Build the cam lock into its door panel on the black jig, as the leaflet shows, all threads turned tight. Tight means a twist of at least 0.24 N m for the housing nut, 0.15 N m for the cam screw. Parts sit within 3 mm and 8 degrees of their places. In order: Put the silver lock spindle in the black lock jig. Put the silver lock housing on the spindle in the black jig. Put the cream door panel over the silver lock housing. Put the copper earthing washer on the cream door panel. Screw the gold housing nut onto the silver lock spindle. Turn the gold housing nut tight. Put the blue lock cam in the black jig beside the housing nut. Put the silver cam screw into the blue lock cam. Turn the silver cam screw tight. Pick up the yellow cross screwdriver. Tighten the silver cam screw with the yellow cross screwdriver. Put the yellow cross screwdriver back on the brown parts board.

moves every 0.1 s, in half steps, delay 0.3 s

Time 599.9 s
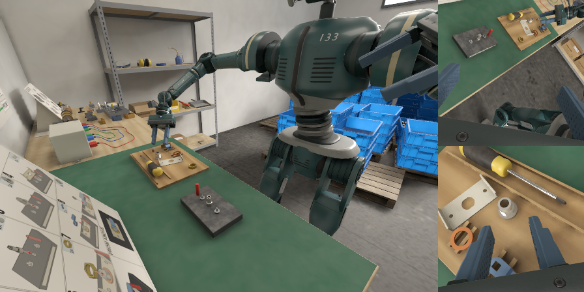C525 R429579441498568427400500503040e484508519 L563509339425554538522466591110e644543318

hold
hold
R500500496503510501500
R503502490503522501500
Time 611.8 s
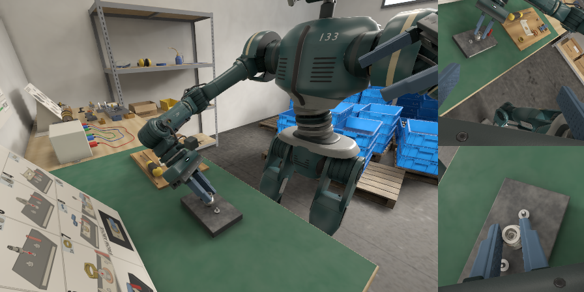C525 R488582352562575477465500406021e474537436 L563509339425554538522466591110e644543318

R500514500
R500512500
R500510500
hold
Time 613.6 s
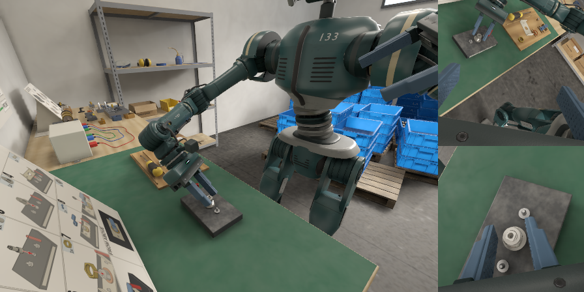C525 R489582352562575476465500406033e474537437 L563509339425554538522466591110e644543318

R465496573503586503500
R463496573503586503500
R463496573503586503500
R462496576505586502500
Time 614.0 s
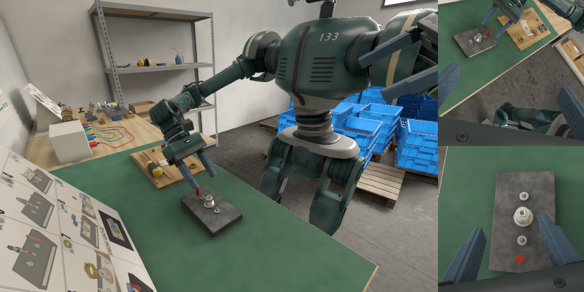C525 R482574363542577452425499433060e468536467 L563509339425554538522466591110e644543318

R463498578506586500500
R462502581506588500500
R460508581504588498500
R459510584504588498500
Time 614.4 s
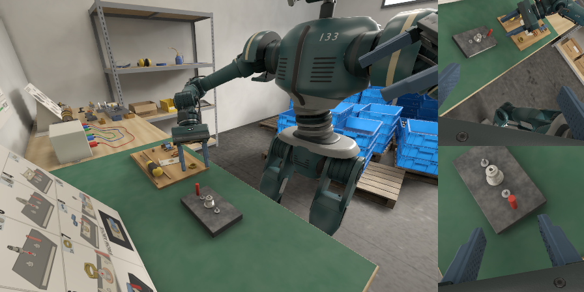C525 R475574378510580440402499482060e470532485 L563509339425554538522466591110e644543318

R460512588504588498500
R463514589506588498500
R468516585503584497500e508500514
R473514576503574497500e504500509
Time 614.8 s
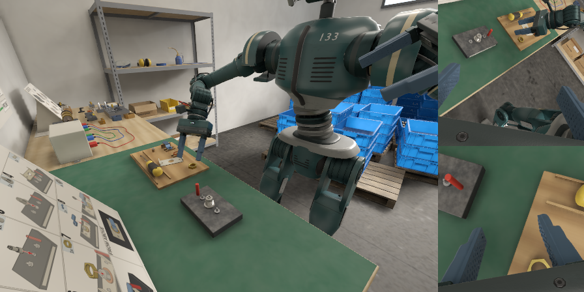C525 R468575395475582448410500543060e474530498 L563509339425554538522466591110e644543318

R479510558503556497500
R487506538501536497500
R494504518502518499500
R498502505
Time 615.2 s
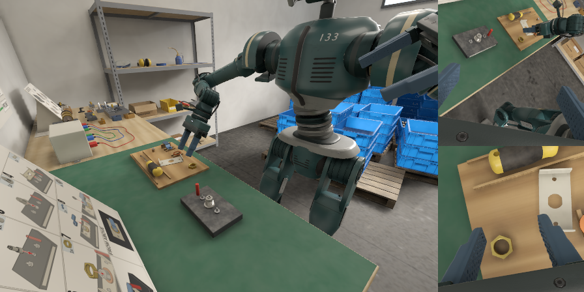C525 R461578413453584473449500586060e477530502 L563509339425554538522466591110e644543318

hold
hold
R484502502
R463502504500498500500
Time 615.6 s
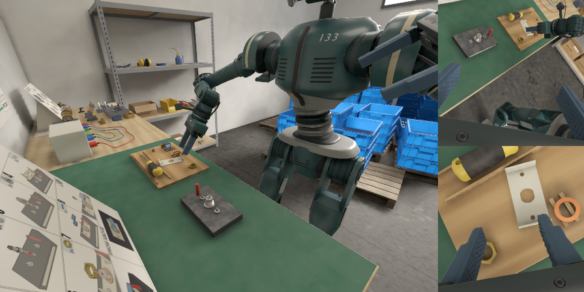C525 R459579418450585482465500594060e477531502 L563509339425554538522466591110e644543318

R438504508500496500500
R428508510499496498500
R447520507499496498500
R473534502500498500500
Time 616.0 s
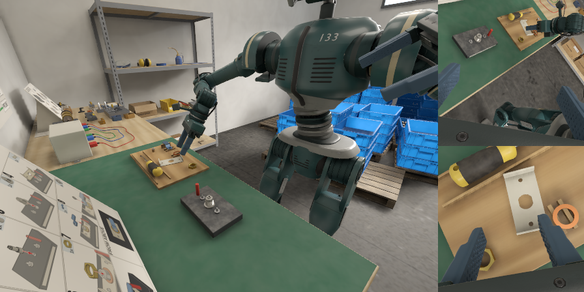C525 R454579419450585481464500593060e477528504 L563509339425554538522466591110e644543318

R491540499
R497540499
R500536500
R502530499
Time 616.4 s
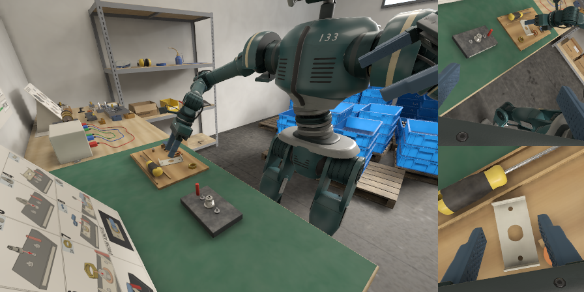C525 R444584420451585480462500592060e478529504 L563509339425554538522466591110e644543318

R502516499
R500508500
hold
hold
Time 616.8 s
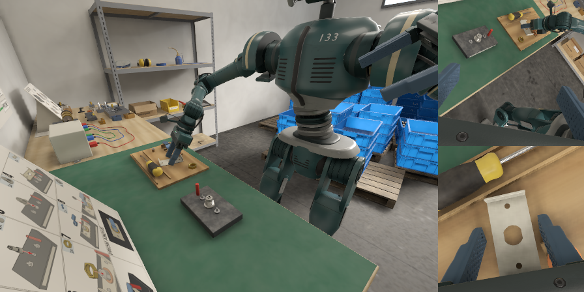C525 R444590420451585480462500593059e478531504 L563509339425554538522466591110e644543318

R500506500
R500502500502500499460
R500502500502500499460
R499502503503500501460
R497502503503500501460
R499500503502500499490
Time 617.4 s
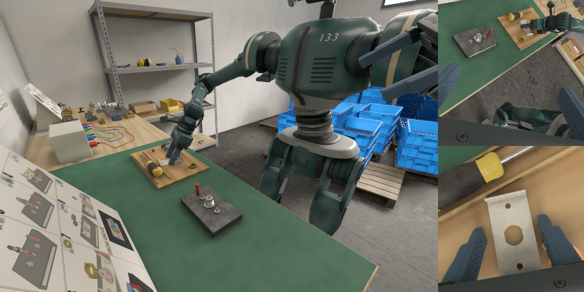C525 R444590420451585479462501592050e478531504 L563509339425554538522466591110e644543318

R499486503500500500490
R500468500500500500490
R505446487500492500500
R516436470500478500500
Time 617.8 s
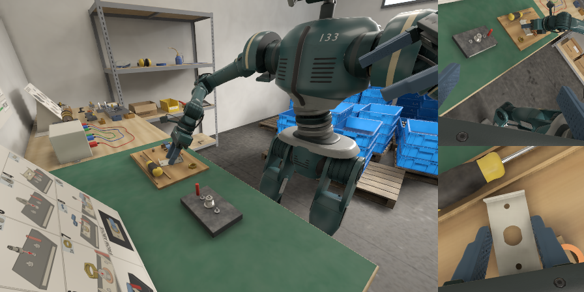C525 R444590420451585480462500592045e478531504 L563509339425554538522466591110e644543318

R532448441500458500500
R547470418500442500500
R555484406500434500500
R556486406500430500500e481512454
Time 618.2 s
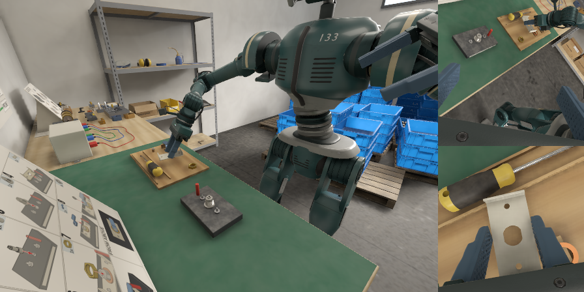C525 R446581417453585476455500589045e477528504 L563509339425554538522466591110e644543318

R559488407500430500500
R560490409499430498500
R560494409499430498500
R559496411500430500500
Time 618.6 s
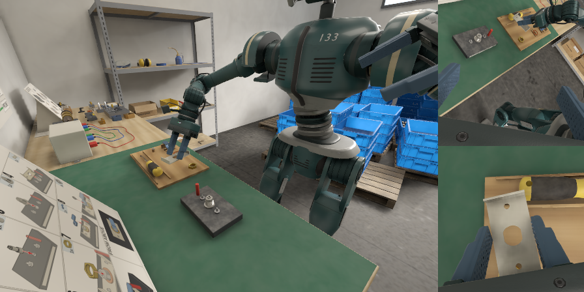C525 R456576399468585458420500560045e474531496 L563509339425554538522466591110e644543318

R559498413500430500500
R560500415500430500500
R560502415500430500500
R559502417500432500500
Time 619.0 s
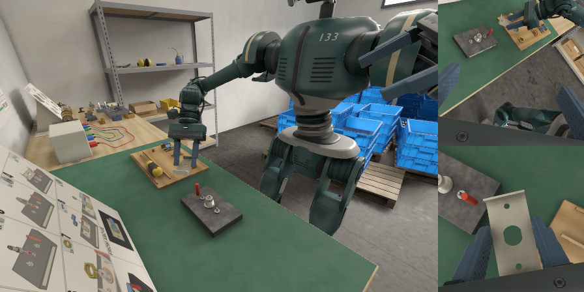C525 R470574377496585447400500507045e469535477 L563509339425554538522466591110e644543318

R553504424500436500500
R547508435500444500500
R529518460500466500500
R511524485500486500500
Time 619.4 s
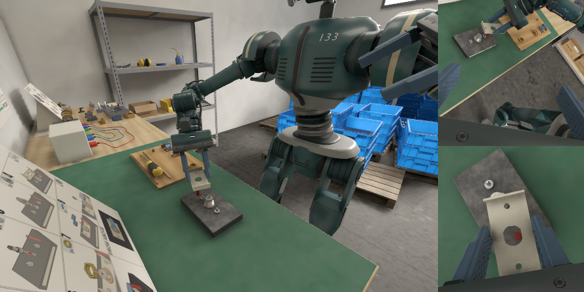C525 R481575361520585451407501464045e468536462 L563509339425554538522466591110e644543318

R502516499
hold
R500500500
hold
